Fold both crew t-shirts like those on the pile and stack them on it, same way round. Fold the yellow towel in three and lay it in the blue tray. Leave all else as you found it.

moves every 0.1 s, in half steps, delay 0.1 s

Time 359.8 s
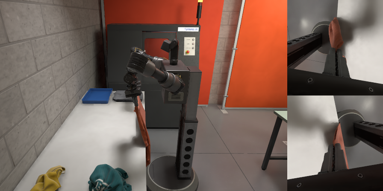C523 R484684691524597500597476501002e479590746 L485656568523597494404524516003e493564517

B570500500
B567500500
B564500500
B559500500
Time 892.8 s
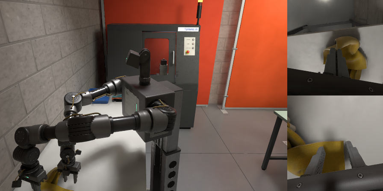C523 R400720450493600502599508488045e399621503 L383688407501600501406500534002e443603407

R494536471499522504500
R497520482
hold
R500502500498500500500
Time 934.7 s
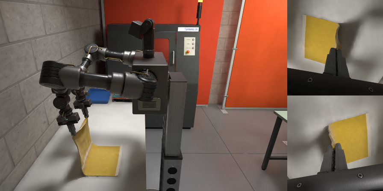C523 R401671548517599499599483500004e410565594 L401664483517599500401517501001e411559437

R456550494500500512500e495548485 L457548486500498510500e494550491
R457550496500500512500 L457550488500500512500
R455550496500500512500 L457550488501500514500
R455554496501500514500 L453552488501500514500
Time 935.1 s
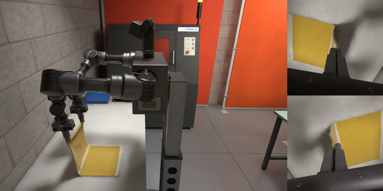C523 R392680546511599500599489500004e409573590 L392673481511599500401511500001e410568436

R453556499501500516500 L453554488499500516500
R455556498499500518500e500556492 L454556492499500516500
R459556500499500518500e503556495 L462556493499500516500e500554498
R472554501500500520500e504552501 L473552495499500518500e503562485
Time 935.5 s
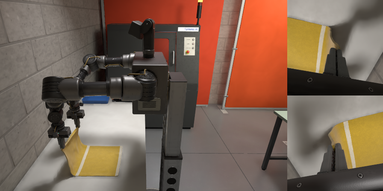C523 R384690545502600500600498500004e409582586 L383683479501600500400501500001e409576438

R486552501500500520500e505548505 L486550492500500520500e507560474
R502548498500500522500e509550517 L505546493500500522500e507548472
R512546500500500522500e510550521 L521544492500500522500
R521540502502500520500e510540519 L534536498500500520500
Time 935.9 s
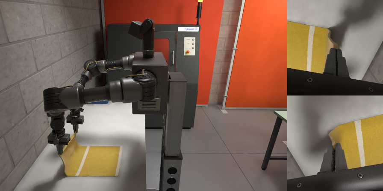C523 R380702545488599499599512500004e410594588 L380694478487599501401487500001e410588433

R529536505501500518500e507528513 L540532499499500518500
R537532503501502516500 L551532499499498514500
R545528504501502514500e510532521 L557532498499498514500
R547526501501500514500e514544522 L558532497500500512500
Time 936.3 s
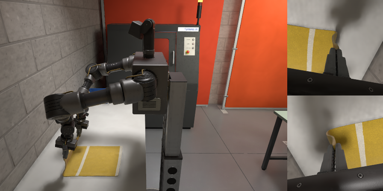C523 R385708545478598500598522500004e411599590 L387700478477597501403477500001e411592431

R547528503501500514500 L557532498500500512500e517552481
R543532504500500512500 L555538498500500510500e519558482
R541532502500500510500 L553542498500500510500e519558492
R539532501500500510500 L548544497500500510500e516550501
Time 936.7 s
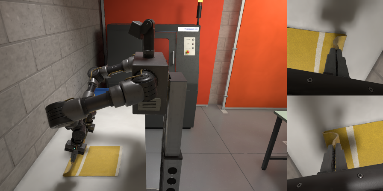C523 R393713545470595500595530500004e414606593 L397707478470595501405470500001e414601428

R539534503500500510500e518546509 L546546497498500511500e518552501
R537534503500500510500e523552516 L545546500500500508500e527562491
R538534505501502508500e525552514 L547546499500500508500e530564488
R533532504501500508500e519540505 L542544498500498508500e529556491
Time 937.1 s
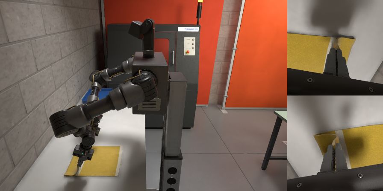C523 R400720545464593499593536500004e417614594 L406715478464593501407464501001e418611427

R529530503501500506500e514530499 L538542497
R523524502501500506500 L530534498499500504500
R517518503 L524526498e519532494
R509510502 L514514497
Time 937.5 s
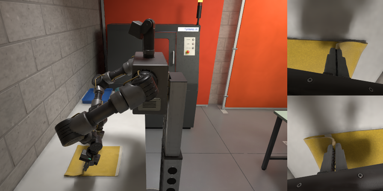C523 R406726545461592500592539500004e420621594 L413723478461592500408461500001e422620427

L507506497500498502500
L502500498
hold
hold
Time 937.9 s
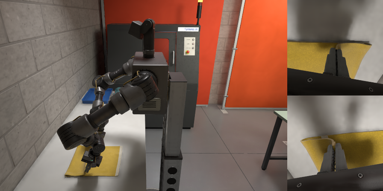C523 R407727545460592500592540500004e421622594 L415725478459591500409459500001e424623426

hold
R503502504500500502500 L502504500
R507506505499502504500e510514512 L506510501500500502500
R509508504e515522515 L509514502
R507508505501502504500e515522515 L511514502498500502500
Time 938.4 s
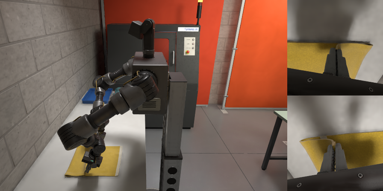C523 R408728545459591500591541500004e421623594 L415727478459591501409459500001e424624426

R507510505501500504500 L509514502498500502500
R507510505 L510516500e512518498
R507510503 L510516498e517520491
R506508501 L509514496e516520489
